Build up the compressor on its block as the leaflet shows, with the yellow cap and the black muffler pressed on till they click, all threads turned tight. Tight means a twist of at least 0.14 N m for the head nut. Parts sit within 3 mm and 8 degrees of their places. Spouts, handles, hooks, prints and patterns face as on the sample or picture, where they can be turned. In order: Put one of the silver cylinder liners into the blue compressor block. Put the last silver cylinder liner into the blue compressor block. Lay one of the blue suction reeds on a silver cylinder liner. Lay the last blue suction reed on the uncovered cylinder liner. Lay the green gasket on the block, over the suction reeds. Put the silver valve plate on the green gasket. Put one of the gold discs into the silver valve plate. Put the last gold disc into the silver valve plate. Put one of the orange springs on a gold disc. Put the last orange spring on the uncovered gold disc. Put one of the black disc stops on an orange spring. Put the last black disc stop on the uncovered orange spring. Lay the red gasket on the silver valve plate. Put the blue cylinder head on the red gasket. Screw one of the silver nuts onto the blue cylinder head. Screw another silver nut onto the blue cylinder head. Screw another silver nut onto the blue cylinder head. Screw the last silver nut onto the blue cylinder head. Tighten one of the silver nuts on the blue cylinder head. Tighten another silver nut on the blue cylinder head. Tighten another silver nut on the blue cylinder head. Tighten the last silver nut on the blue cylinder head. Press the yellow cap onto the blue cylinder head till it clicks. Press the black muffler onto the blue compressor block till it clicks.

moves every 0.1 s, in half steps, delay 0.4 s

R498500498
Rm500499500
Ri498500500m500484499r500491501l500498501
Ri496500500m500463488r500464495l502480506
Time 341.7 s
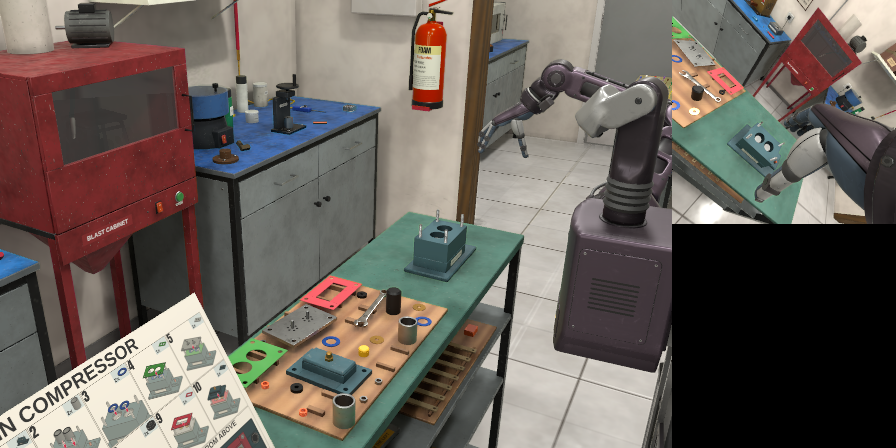C523 R594611617500600500409500541080t513490603i518589604m503590605r489590602l476588586e671588579

Ri496500500m501453468r502446473l505455497
Ri497500500m502464463r502456456l506448473
Rm501484473l504467460
Rm501496488l502489468
Rm500498494l500500488
Rm500499496r500500498l501500498
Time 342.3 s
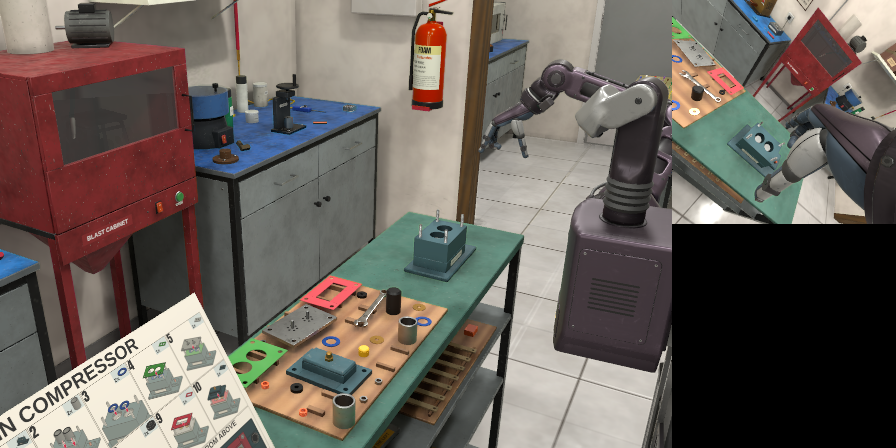C523 R594611617500600500409500541062t513490603i514589604m504541578r491537578l481543583e671588579

Rm500500497r500500498l500500498 B502504497
B508515488
Rr500500498 B515528476
B522541466
B527548461
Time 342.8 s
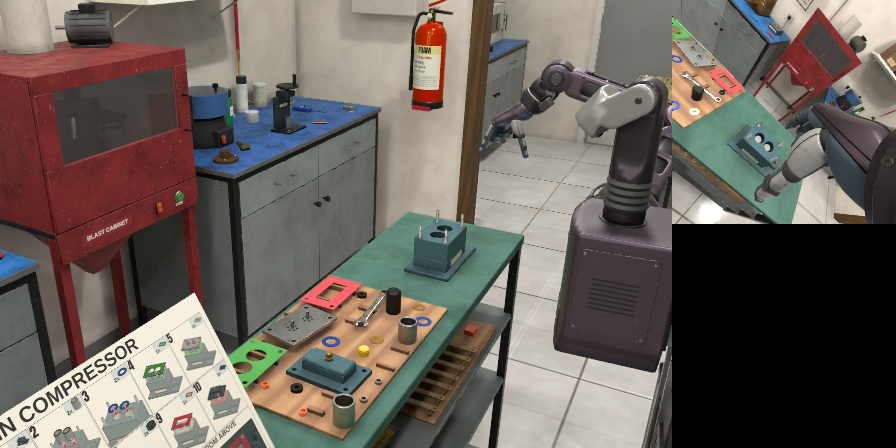C523 R594611617500600500409500541060t513489603i513589604m505536563r491533559l482532553e671588579

Rr500501499 B529551459
B527548460
B522541466
B516530475
B509516486
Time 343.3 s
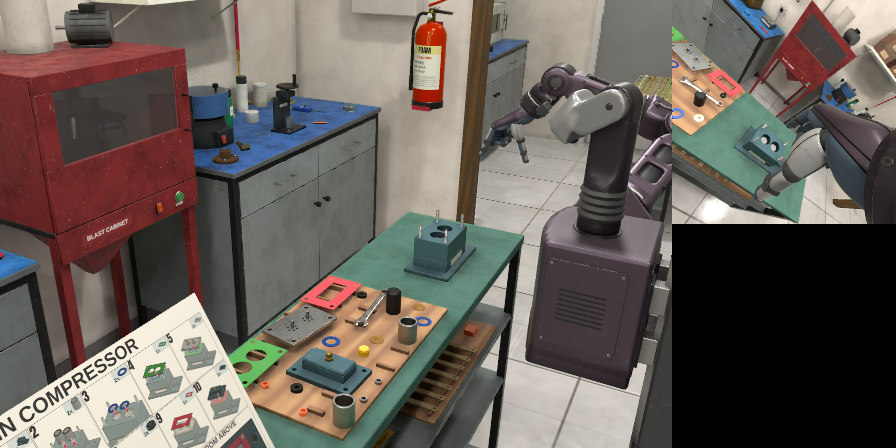C523 R591611605500600500415500552061t513489603i513589604m505537562r491533556l482532550e663588558

hold
hold
hold
hold
hold
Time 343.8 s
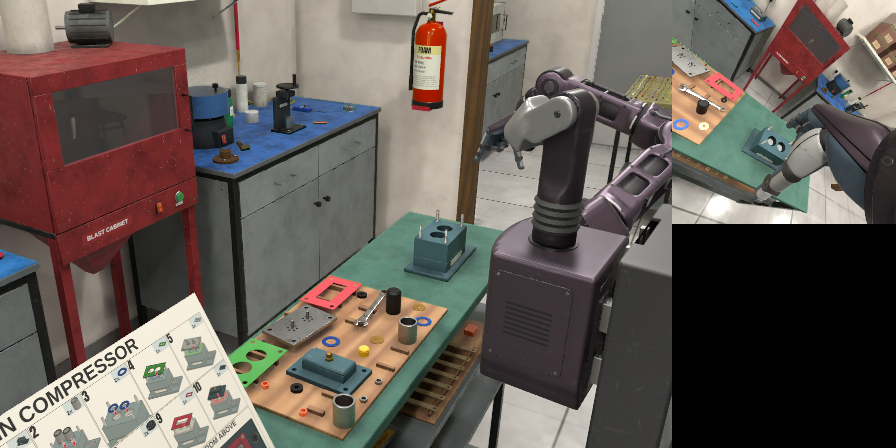C523 R588611598500600500419500559061t513489603i513589604m505537562r491534556l482532550e656588545

hold
hold
hold
R496504498500498500500
R484516495500494498500
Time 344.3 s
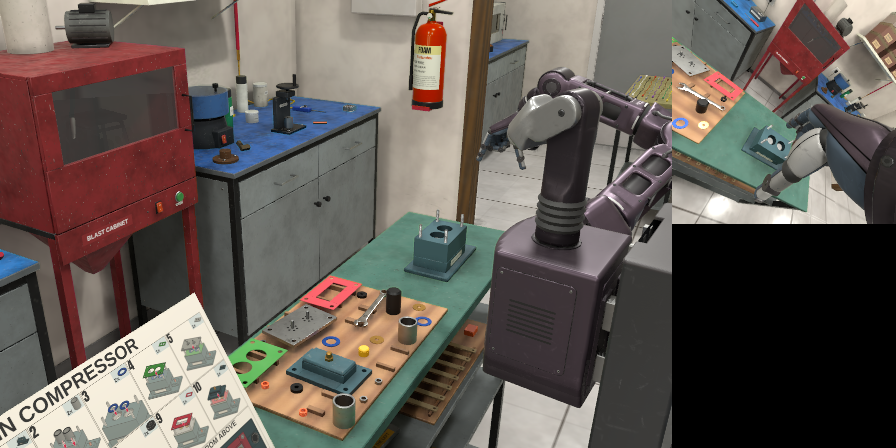C523 R588611598500600500419500558061t513489603i513589604m505537562r491534556l482532550e656588546

R465540492498484494500
R445570488495474490500e477536550
R424596479493464488500e468556566
R407614464493454488500e457572577
R396622443493444490500e443582580
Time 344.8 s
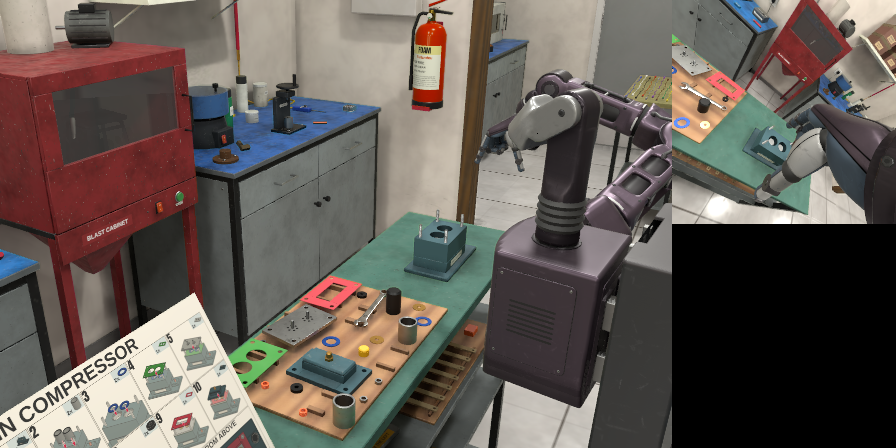C523 R586615598501600499416502554061t513489603i513589604m505537562r491534556l482532550e655589548

R390624421496438494500e435590575
R389620401496434498500
R394606387498434502500
R404590378499436508500
R417572375497442512500
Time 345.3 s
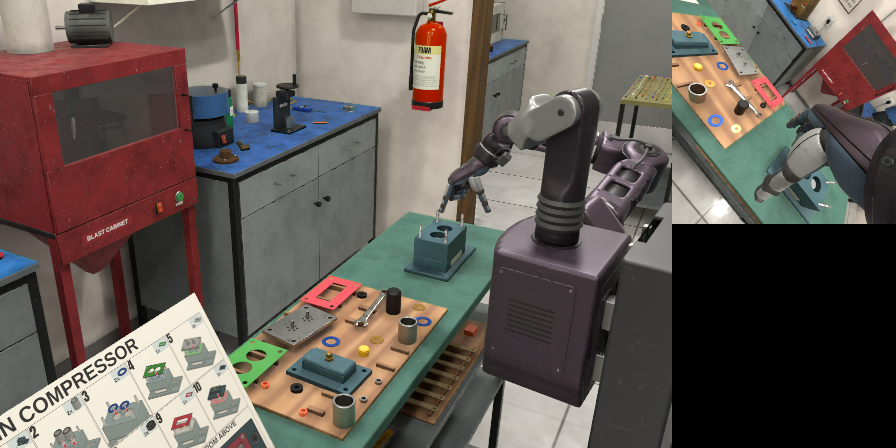C523 R564643587511599497402512515061t513489603i513589604m505537562r491534556l482532550e644607566

R432552382497450514500
R449534399499460514500
R465522424499470512500
R481512453498482506500
R493504478
